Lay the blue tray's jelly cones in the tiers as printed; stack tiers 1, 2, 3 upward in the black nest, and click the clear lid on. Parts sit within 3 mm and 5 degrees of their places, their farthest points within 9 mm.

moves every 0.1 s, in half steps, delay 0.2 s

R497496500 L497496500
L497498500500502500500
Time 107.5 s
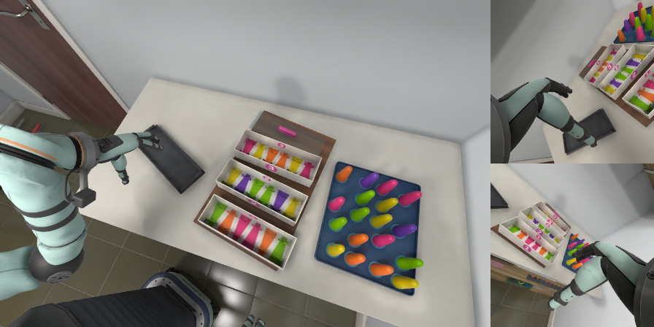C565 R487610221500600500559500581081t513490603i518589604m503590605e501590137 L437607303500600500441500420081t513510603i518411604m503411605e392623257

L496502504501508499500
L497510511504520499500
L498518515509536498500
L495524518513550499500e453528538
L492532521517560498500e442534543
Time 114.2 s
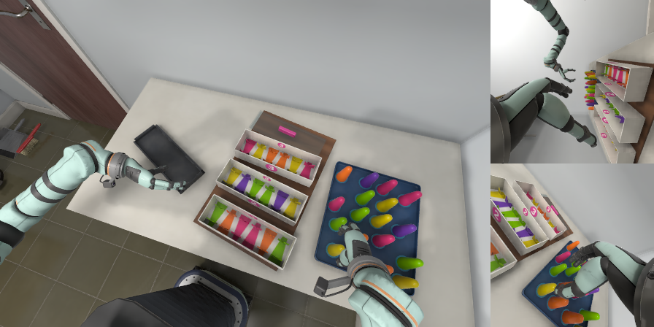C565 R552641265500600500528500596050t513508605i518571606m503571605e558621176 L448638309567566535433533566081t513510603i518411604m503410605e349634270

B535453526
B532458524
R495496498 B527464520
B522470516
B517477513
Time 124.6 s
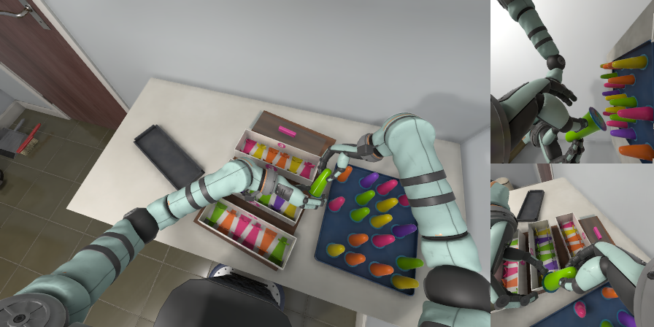C565 R544639305460573445466545583018t513522604i517552605m503552605e582613239 L537642296580555524449542575038t513486605i518435605m504436605e425641278

L508500503
R496496497498498501500 L503500501
hold
R497496499500500500500
hold
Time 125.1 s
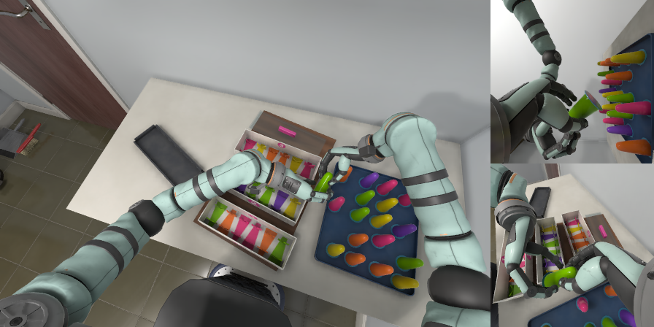C565 R544639303462572442463546581018t513522604i517552605m503552605e582612239 L539643298578557524447540575038t513486605i518435605m504436605e428639280

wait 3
Lt500494500i500505500m500505500
L500498500
Li500505500m500505500
L499496498t500495500i500505500m500505500
Lt500498500i500503500m500502500
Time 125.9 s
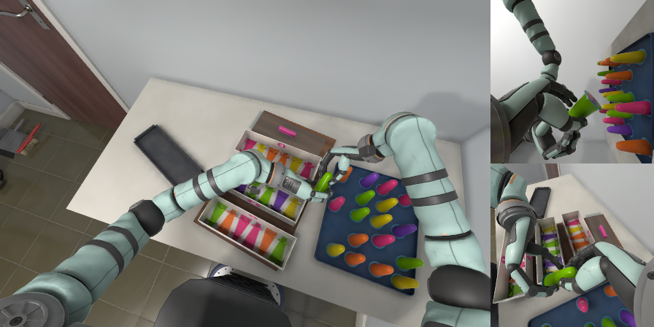C565 R544639304462572442464546581018t513522604i517552605m503552605e582612239 L540643298578557524447540575029t513481605i518440605m504440605e428639280

Lt500496499i500503499
Lt501491497i500505498m500501499
Lt501488497i500507498m500502499
Rt500505499i500497499m500499499
R499496498t500501500i500501500m500501500 L498494496t501489497i500507498m500503499
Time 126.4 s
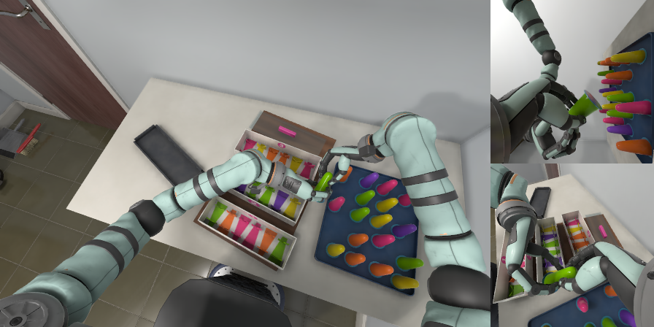C565 R544639304462572442463546581018t513522604i517552605m503552605e582612239 L540643298578557524447540575023t513479604i518443605m504442605e428639280

Rt500499500 Li499508498
Rt500498500i500502500m500502500
Rt500498500i500502500m500502500
Rt500497500i500503500m500503500
R498494501t500492500i500510500m500510500
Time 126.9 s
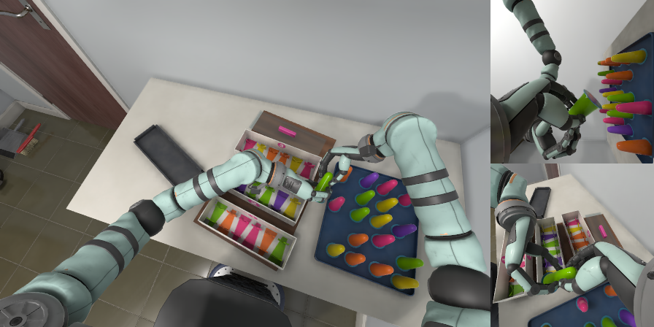C565 R544639304462572442463546581022t513520604i518554605m503554605e582612239 L540643298578557524447540575022t513478604i517443605m504443605e428639280

R502490504t500493500m500510500
R506484508502500499500t500496500
R514478516504500498500t499500500 L496498495498500501500
R526482514506500495500t500501500 L488504488493500503500
R536498507514498491500 L480510476486500507500
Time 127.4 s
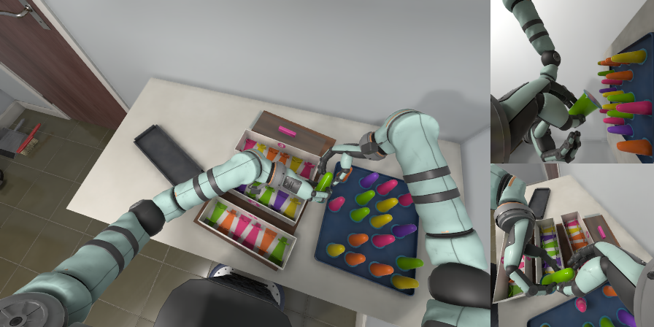C565 R545637305462573443464545581039t513513604i518564605m503564605e582609241 L540643298578557524447540575022t513478604i517443605m504443605e428639280

R544514499521496488500 L471516463478500510500
R551526492526496485500 L463520453470502512500
R556534487527496483500 L459522451467502513500
R557540484529494482500e511544453 L458526449467502515500t500489497
R559544484531494481500 L458528447467502515500
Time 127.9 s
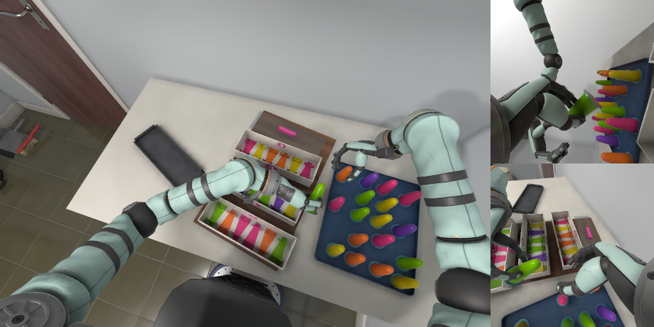C565 R558640307471585456466534587038t513514604i518565605m503565605e586614234 L532648289573567511444550566022t513478604i517443605m504443605e420641278

R559544484531496481500 L458528447465502514500
R556542483529496482500 L458526447465502514500
R556544483529494482500 L458528447466502516500
R552542484527494483500 L459526451467502515500
R547536487526496485500 L464524455468502513500
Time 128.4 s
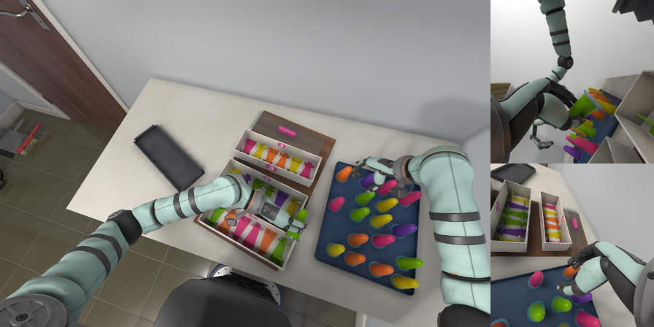C565 R575654304489598481465514593038t513514604i518565605m503565605e588626219 L521656274563577487436560549022t513478604i517443605m504443605e409644273

R537526489521498488500 L470520463474500510500
R523516492512498492500 L479512474484500508500
R511508495506498495500 L487506486491502504500
L492502493
hold
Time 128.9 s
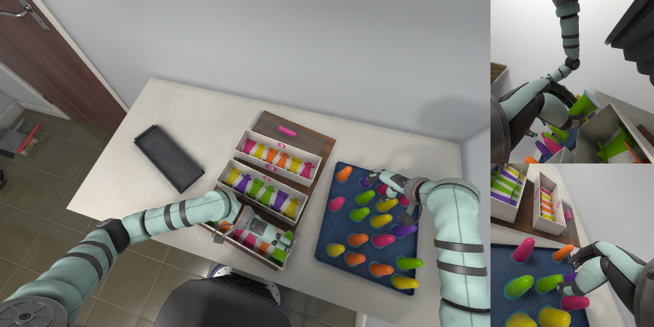C565 R586662301499600499463500593038t513514604i518565605m503565605e588631210 L513662263555578469430563535022t513478604i517443605m504443605e404646270

hold
hold
R497506499t500505500i500495500m500496500 L497504499
R497516499 L496514497
R499528498i500495500m500496500 L496530495
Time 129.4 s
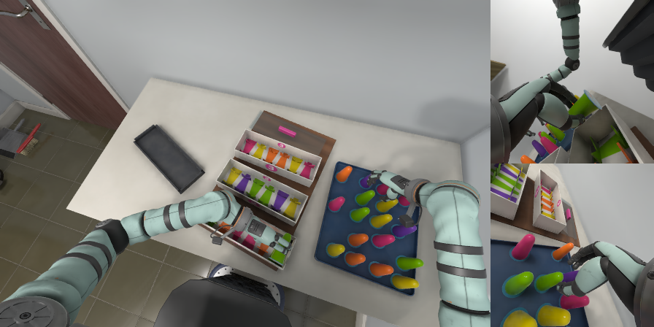C565 R586663302500600500463500593037t513515604i518564605m503564605e587632210 L512663263554578468430563535022t512478604i517443605m504443605e404646269

R499536498t499500500i500499500m500501500e481520502 L495546498
R497534499t500504499i500497499m500499500 L496552497
R497524499t500501500i500499500m500498500 L496548497
R497512499t500501500i500499500m500499500 L497534499
Rt500505500i500496500m500499500 L497520499
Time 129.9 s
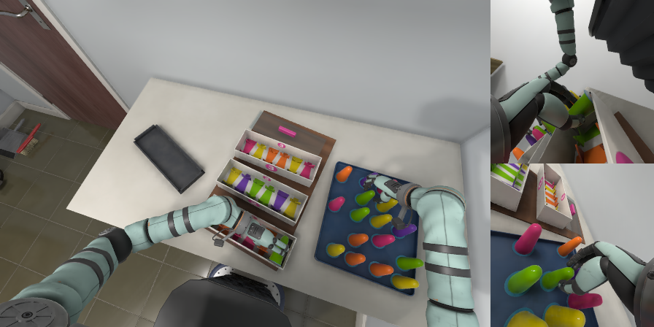C565 R586672302500600500463500593027t513520604i518558605m503561605e584636210 L512675262554577468431563535022t512478604i517443605m504443605e405650263

R499498498t500501500i500499500m500499500 L497508499
Rt500502500i500499500
Rt500499500i500502500
Rm500499500 L498498501
hold
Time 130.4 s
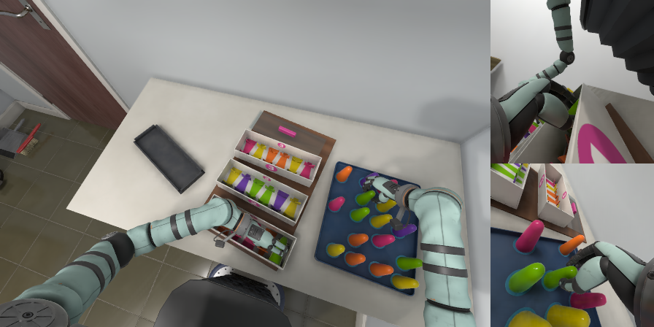C565 R587673302500600500463500593024t513522604i518557605m503559605e584636210 L512679262554578468430563535022t513477604i517443605m503443605e406651262

hold
R497496499 L499498498t498507500i500496500m500496500
Lt498508500
Lt498509500m500497499
Lt499507500i500497500m500498500
Lt499502500i500499500
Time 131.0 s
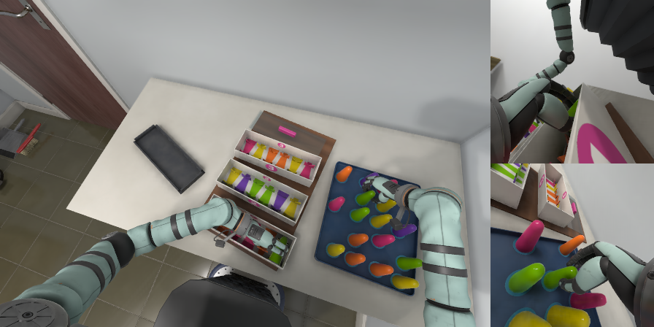C565 R586673302500600500463500593025t513521604i518558605m503558605e584636210 L512679263554578468430563535032t511484604i517439605m503439604e406651262

Li500501500m500500501
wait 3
R497498499t500501500i500498500m500498500
Rt500504500i500496500m500496500
hold
Ri500496500m500496500
Rt500498500i500501500m500496500
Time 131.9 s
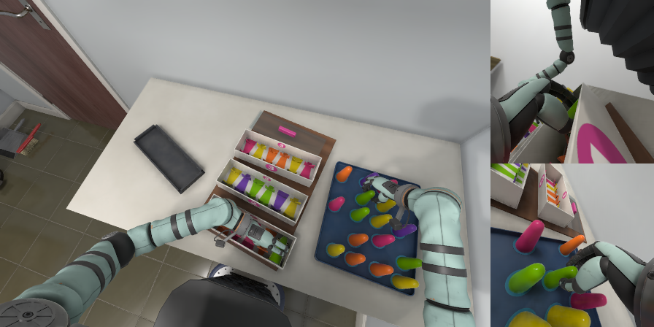C565 R586673302500600500463500593020t513523604i518556605m503555605e584636210 L512679263554578468430563535034t510486604i517439605m503439605e406651262

R499498498t500501500i500499500m501500500
Rt500507499i500496499m500500499
Rt501512497i500493498m500499499
R497498499t501509498i500495499
Ri500494499m500497500
R497498499
hold
Rt501509498i499493498m500497499
Rt501510498
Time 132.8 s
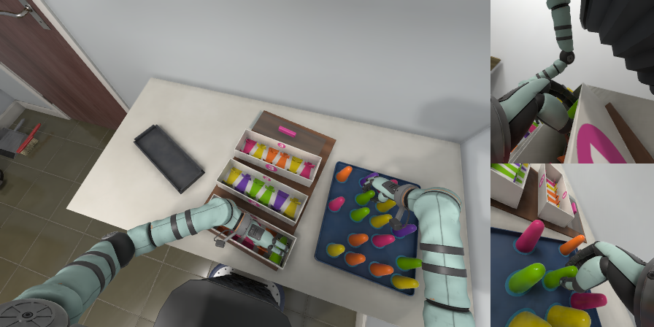C565 R586673302500600500463500593018t513524604i518554605m503554605e584636210 L512679263554578468430563535034t510486604i517439605m503439605e406651262

hold
Rt501510497
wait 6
R499498498
hold
hold
R499490498 L494490501
R496478497 L489478505
R489458496505500502500 L484458508
R479440492510500507500 L483440510500498500500
R465426487514500511500 L489428518497496504500
R455418484519500513500 L498426529494496505500
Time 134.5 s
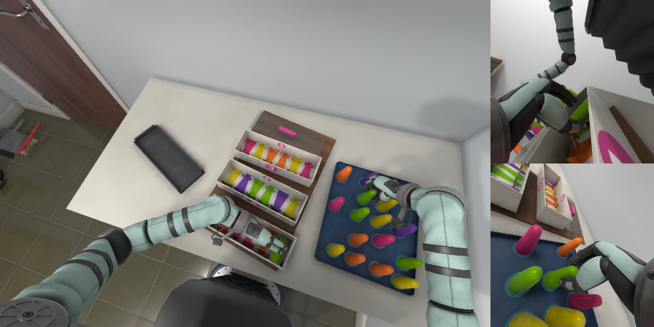C565 R585667301499600502463497593018t513524604i518554605m503554605e586635208 L510672264554578468430563534034t510486604i517439605m503439605e402648266

R448416483523500516500 L513436551489492510500
R447416481526500517500e496514473 L524452570483486515500
R444416480526500519500e491516476 L531464585480482518500
R442416481526500519500e491514480 L533470595479480521500
R442414481526500517500e490512487 L535472598479480521500
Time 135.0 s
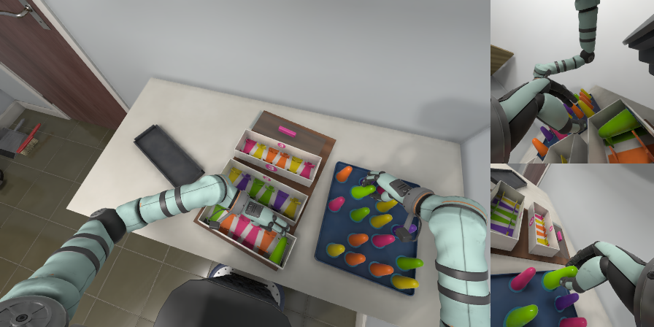C565 R572645298486596523465474590018t513524604i518554605m503554605e586637199 L512657278549579464422558521034t510486604i517439605m503439605e406638280

R442416481526498519500e488514493 L535474598479478521500
R442416481526498519500e483516497 L535474598479478521500
R442418481524500518500e482516504 L535476598477478522500
R443420482524500518500 L534476597479478521500
R448426483523498516500 L531478589481480520500
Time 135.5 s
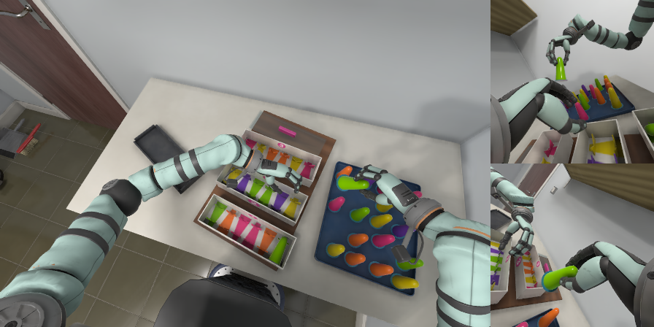C565 R556622293471585545471448580018t513524604i518554605m503554605e583640197 L522650305540580455410542494034t510486604i517439605m503439605e421623293

R458442486519498513500 L524482570485484516500
R473460490513500509500 L517488550490488511500
R483476492507500506500 L508494527494494507500
R491488495 L503496512500496504500
L499496503501498502500
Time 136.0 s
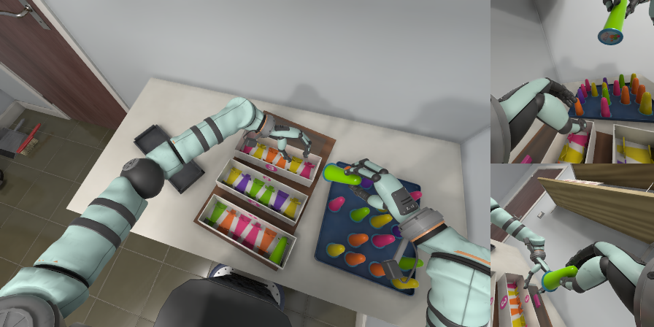C565 R545607290462572558478432570018t513524604i518554605m503554605e580643199 L529645325535578448407526476034t510486604i517439605m503439605e438612296

hold
R497498499
hold
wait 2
R493504503502502499500 L499488494499500503500t503500500i501496500m500496500
R487516510504504498500e470524507 L500474487494500507500
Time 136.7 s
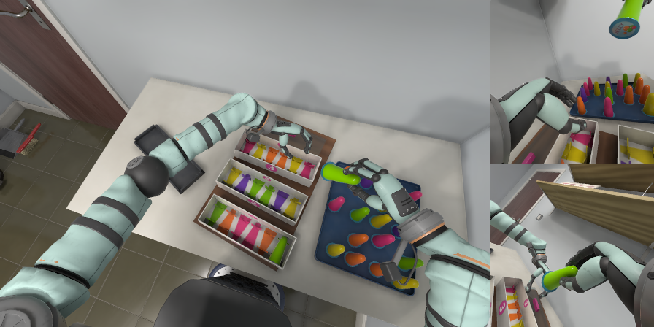C565 R545606290461572558479432570018t513524604i518554605m503554605e580643199 L530645326535578448406525475034t510486604i517439605m503439605e438612296

R477534522507508497500e446538508 L502452477488500512500
R468550530508512494500e427546503 L506434466483502517500
R463558535508516494500 L506430457481502520500
R463560535508516494500 L508434452481502520500
R471546527506512495500 L508458452484502514500
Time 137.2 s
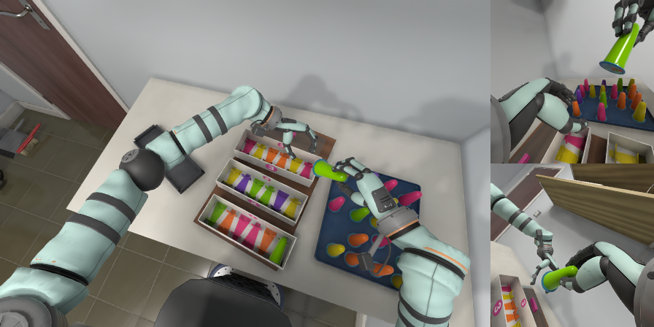C565 R540616296468570564482429568018t513524604i518554605m503554605e564653200 L531634320526576440404512474038t513486604i518436605m503435605e437603300

R482528517505508496500 L508484456491502509500
R491512509 L505498469495502504500
R496504502 L502504481e503498501
L502502490498500501500
L500498496
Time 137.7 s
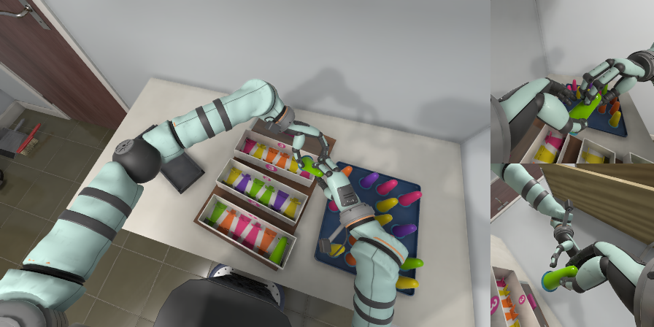C565 R535625302476568570485426566018t513524604i518554605m503554605e554657199 L533628309517572433403499474038t513486604i518435605m503435605e438600300

L498498496
hold
hold
L497498499t500498500i500502500m500502500
L496500497t500492500i500508500m500508500
Lt500499500i499500500m500501500
